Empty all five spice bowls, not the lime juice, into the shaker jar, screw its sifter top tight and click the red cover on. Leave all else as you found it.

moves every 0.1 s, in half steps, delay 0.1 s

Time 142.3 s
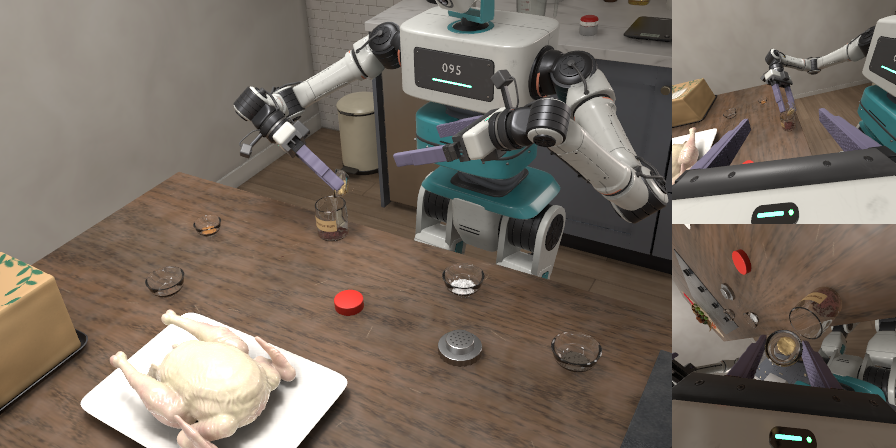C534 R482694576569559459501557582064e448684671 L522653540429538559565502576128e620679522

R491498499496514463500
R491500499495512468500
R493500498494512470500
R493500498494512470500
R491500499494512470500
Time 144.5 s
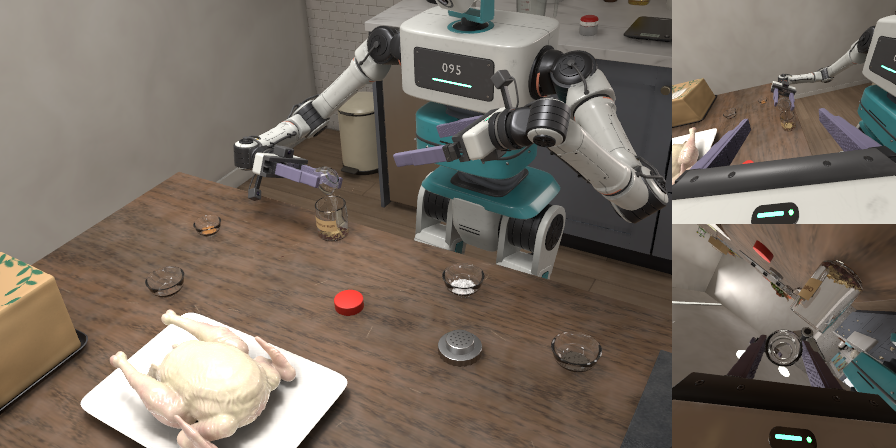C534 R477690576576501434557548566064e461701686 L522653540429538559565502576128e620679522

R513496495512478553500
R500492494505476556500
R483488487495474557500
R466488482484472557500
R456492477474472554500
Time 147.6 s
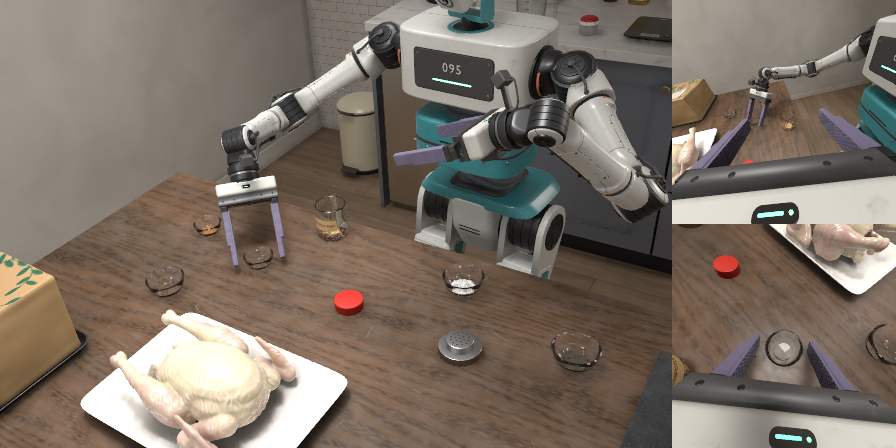C534 R436718551511577437401500483088e448684664 L522653540429538560565502576128e620679522

R483436542500516500500
R470456553500532500500
R458486561502548499500
R454500567499556498500
R451500570500560500503
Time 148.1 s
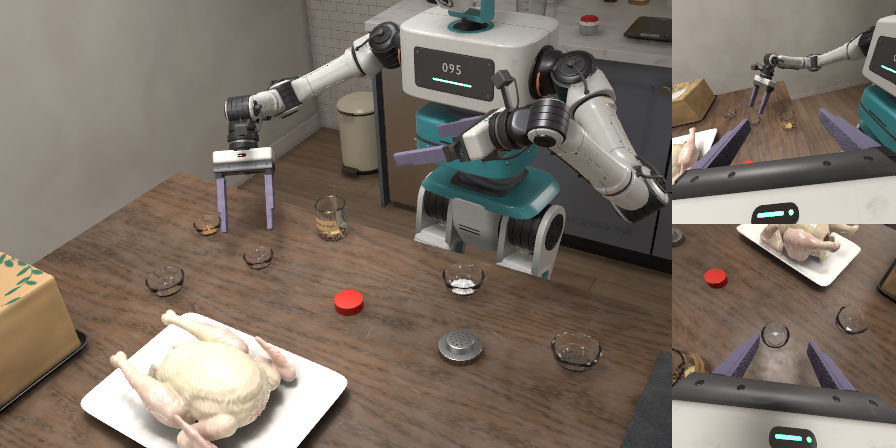C534 R428707565492577437401500512088e447680680 L522653540429538560565502576128e620679522

R451500570500560500500
R451500570500560500500
R453500572502558499500
R458500568502554499500
R466500559500546500500
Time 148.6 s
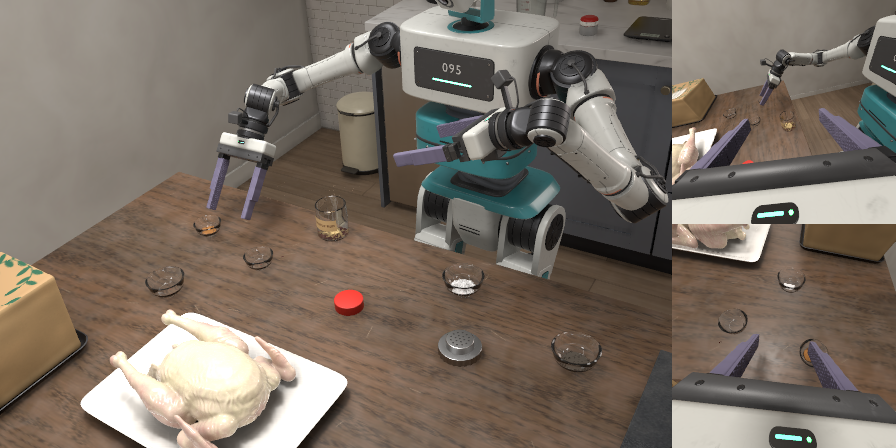C534 R416707583462577448419500559091e447678689 L522653540429538560565502576128e620679522

R472500548500538500500
R480500533500526500500
R486500522502516499500
R493502511502508499500
R499500503
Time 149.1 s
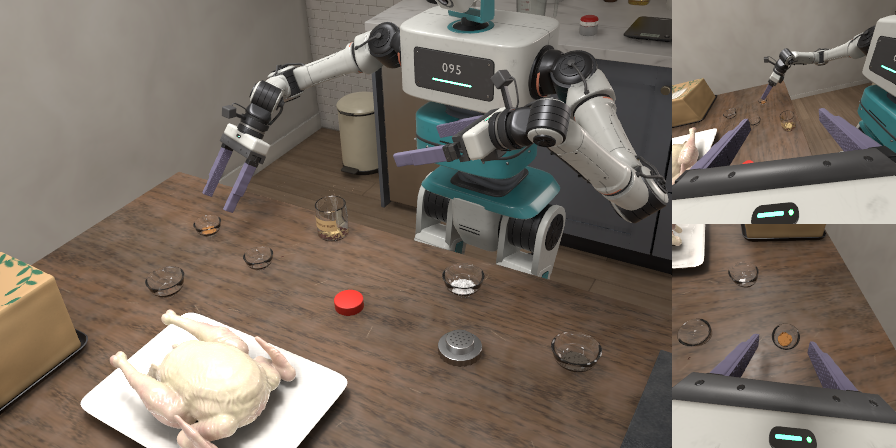C534 R409707594448577463441500581091e448677691 L522653540429538560565502576128e620679522

hold
R500500500
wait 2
R491516493500502500500
R480532486500502500493
R469546479
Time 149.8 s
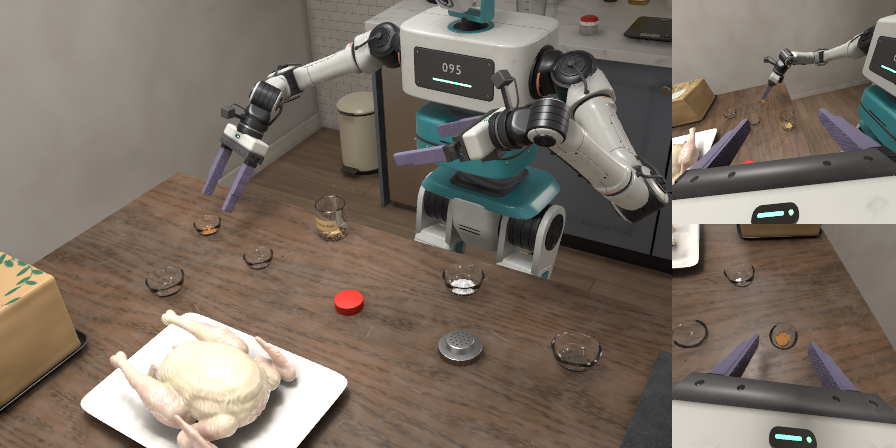C534 R408708594448577464443500582091e448678691 L522653540429538559565502576128e620679522

R464554477500500500489
R470546481
R480532486
R491516493
R497506497
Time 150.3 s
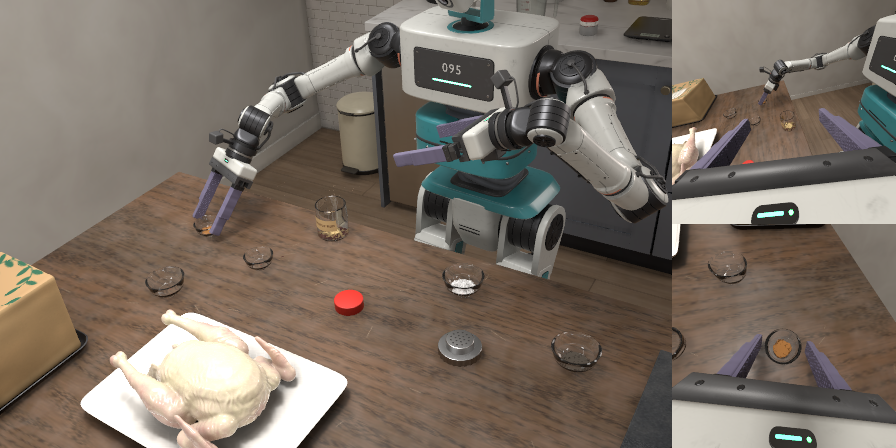C534 R400721589448577464443500582080e449683685 L522653540429538559565502576128e620679522

hold
R500498500498500501477
hold
R500500500500500500500
R500500500
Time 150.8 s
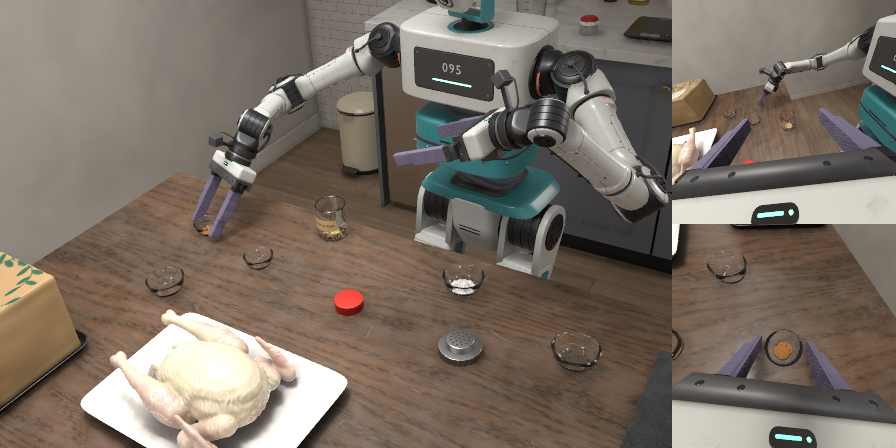C534 R400721589448577463443500582080e449683686 L522653540429538559565502576128e620679522

hold
hold
hold
hold
R500478500500500500504
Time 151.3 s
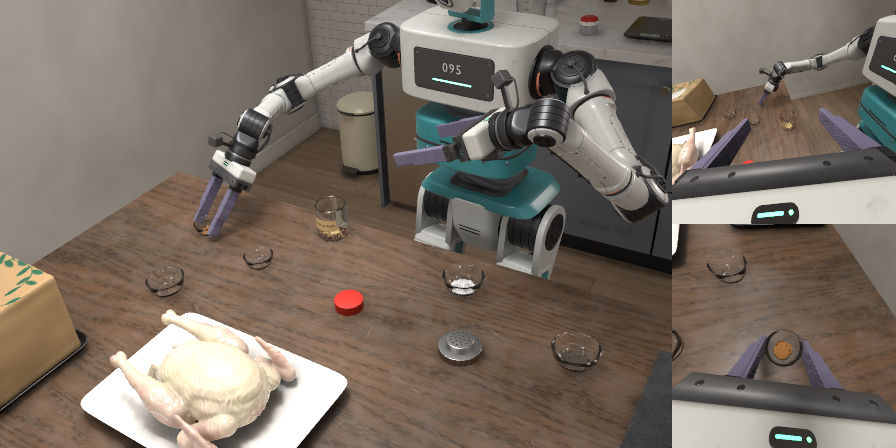C534 R400721589448577464443500582064e449683686 L522653540429538560565502576128e620679522

R500452500
R506426500499500498500
R516406498500500494500
R540400494500500487500
R568406489502500480500
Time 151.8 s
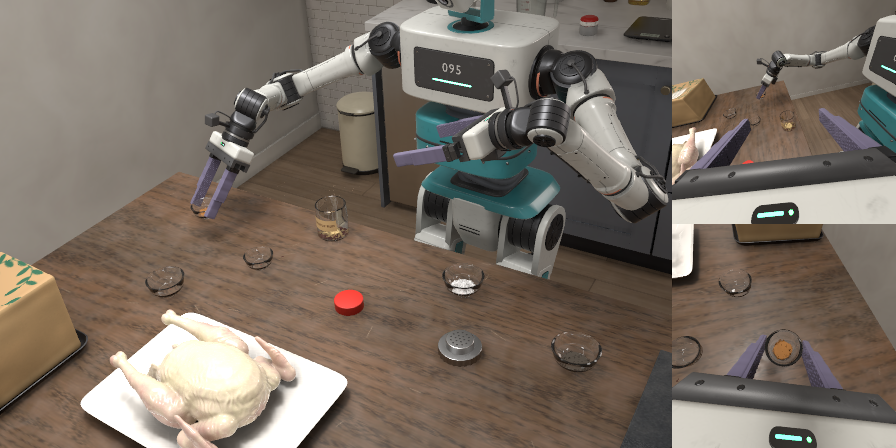C534 R401706589449578463443502582064e447679683 L522653540429538560565502576128e620679522

R595430486501500472500
R617458482500500464500e492482452
R629484480499500462500e490472472
R635498480501500460500e488456483
R636504482500500458500e490464491
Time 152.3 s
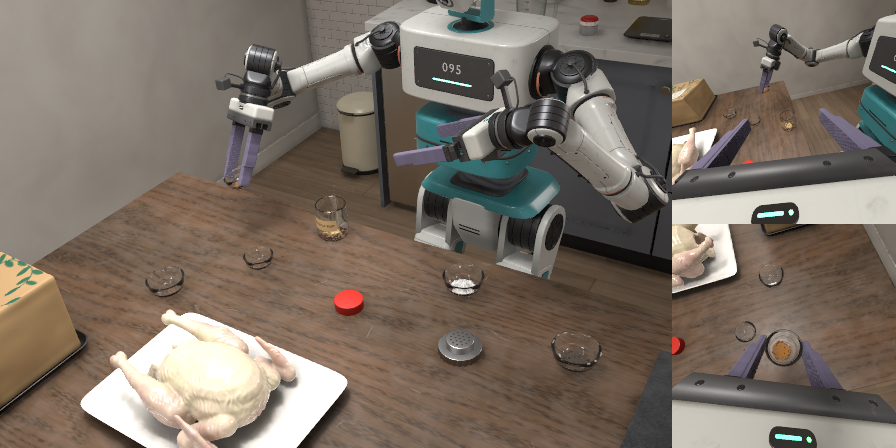C534 R428689585471588463445517582064e443672672 L522653540429538560565502576128e620679522

R638504481500500458500e493474487
R639504480500500458500e497488480
R638504481500500458500
R629512482501500460500
R615522483500500464500
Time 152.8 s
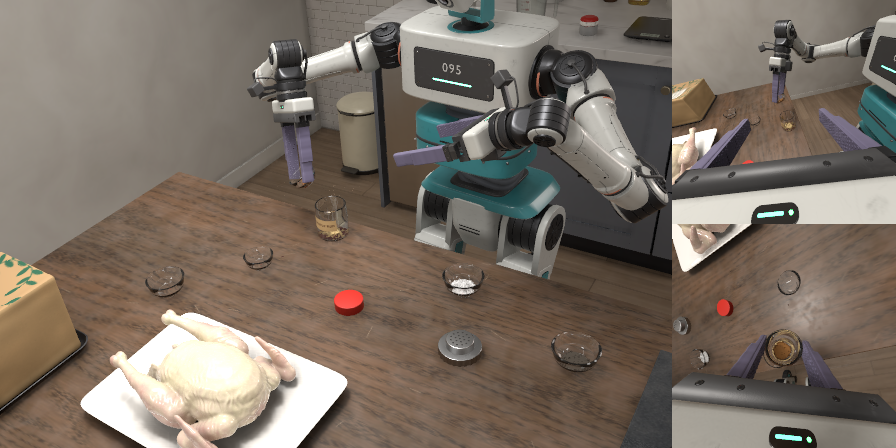C534 R465690580506593463455535582064e442666666 L522653540429538560565502576128e620679522

R585522487499500473500
R556518491498500484500
R528510496499500492500
hold
hold
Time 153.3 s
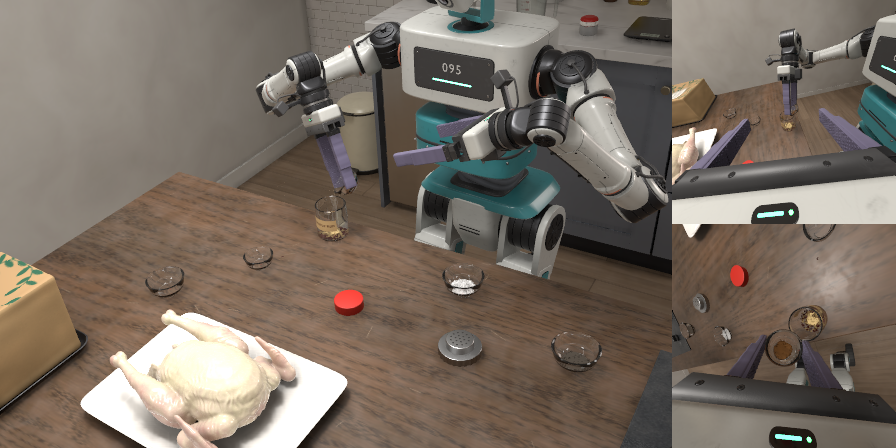C534 R485695577525590463464544582064e444672662 L522653540429538560565502576128e620679522

hold
R500500500
hold
hold
R499502498499502492500
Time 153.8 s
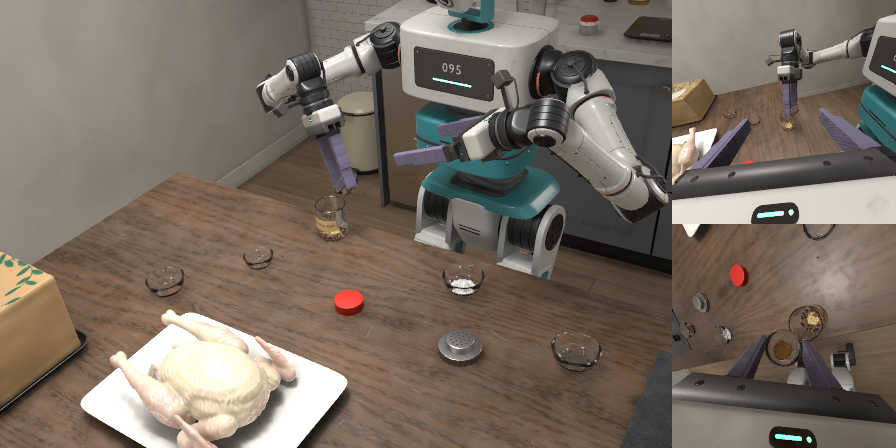C534 R485695577525590463464544582064e444672662 L522653540429538560565502576128e620679522

R499504496498504484500
R497504497500506475500
R495504498499510466500
R492500496498514458500
R492496494496514453500
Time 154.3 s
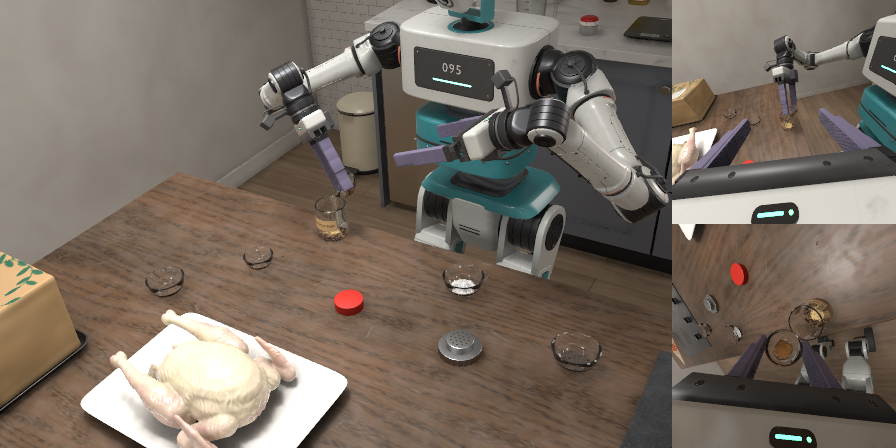C534 R484695576542582460480551584064e445676667 L522653540429538560565502576128e620679522

R490494495493516450500
R489494498491516450500
R489494500492514454500
R489496498492514458500
R491498499492512465500
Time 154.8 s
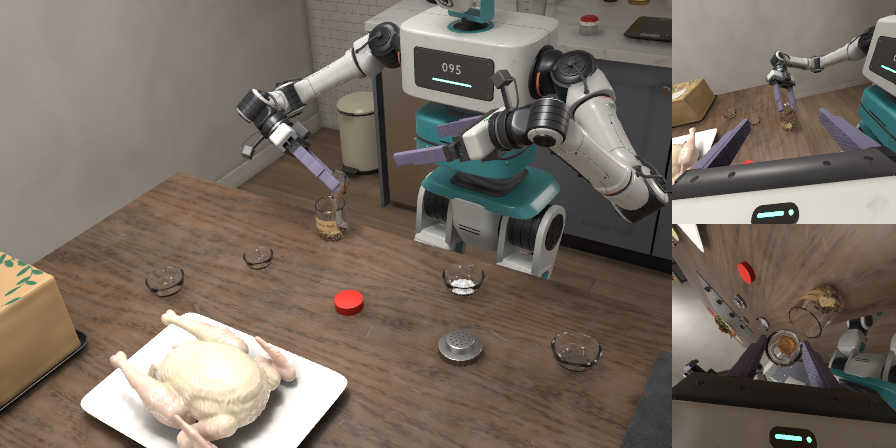C534 R481694576567553448517557580064e448684679 L522653540429538560565502576128e620679522

R492498501491510469500
R492498501492510471500
R492500501492510471500
R492502501490508472500
R492502501489508470500
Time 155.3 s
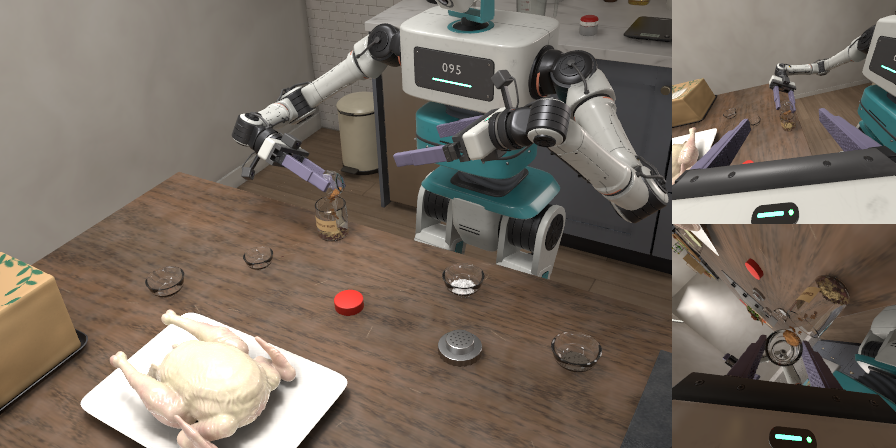C534 R479694576574524437544554572064e455693687 L522653540429538560565502576128e620679522

R492500503489510470500
R492496503490510472500
R491490503488510472500
R490484501489508474500
R494484500490506478500
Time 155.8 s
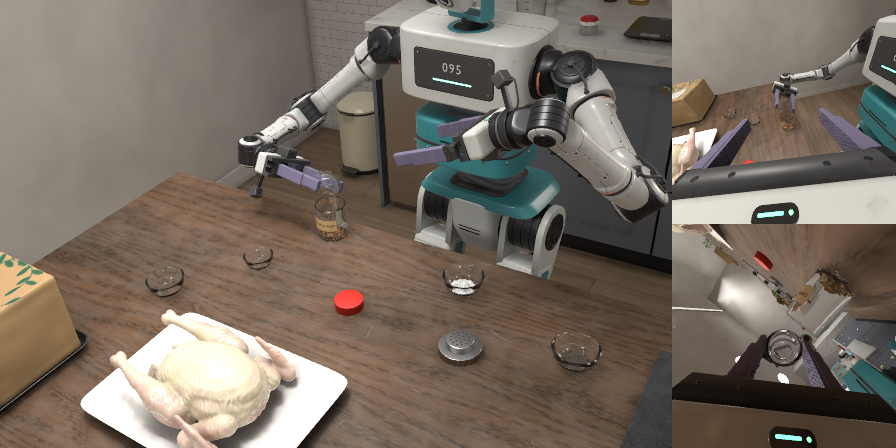C534 R476692576570498429564546562064e462700691 L522653540429538560565502576128e620679522

R496488501493504486500
R499494503497504492500
hold
R500500500
hold
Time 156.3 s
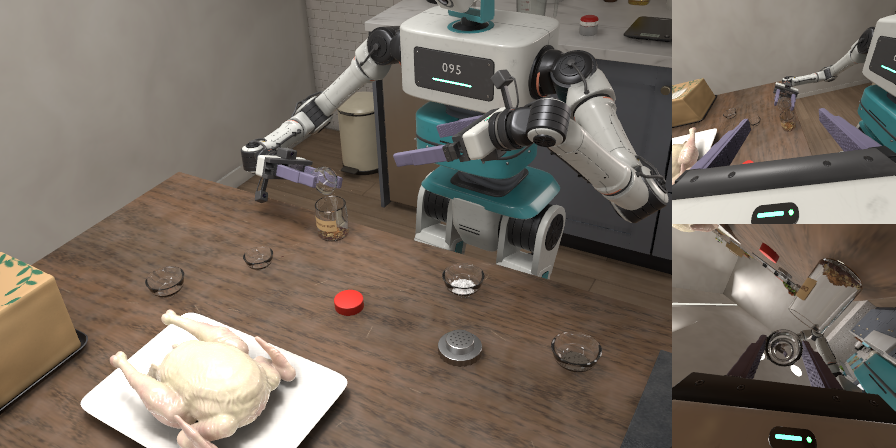C534 R476690577568491427568544558064e464702692 L522653540429538560565502576128e620679522

hold
hold
R504498499502496506500
R506498498505494515500
R509498497509492526500
R514498497513490536500e466464487
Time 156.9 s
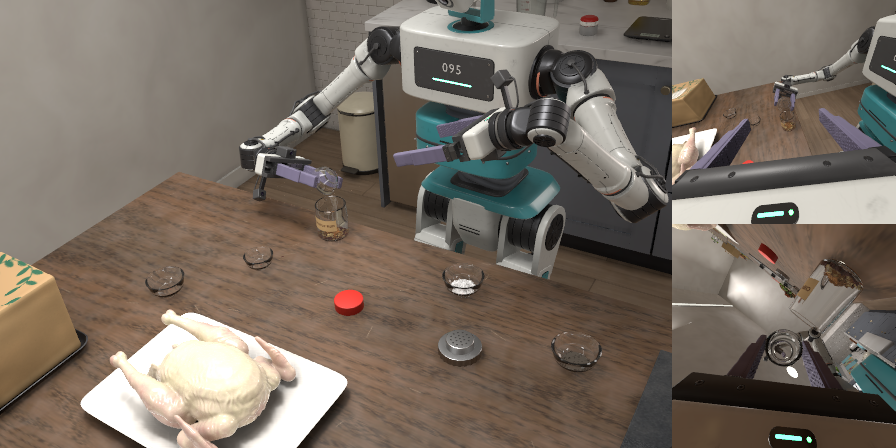C534 R476690576570496429565546561064e462701691 L522653540429538560565502576128e620679522

R516496498516486545500e458454477
R518496498519482553500e451444464
R516498498519480559500e454442455
R515498499518482562500
R511500502514482563500
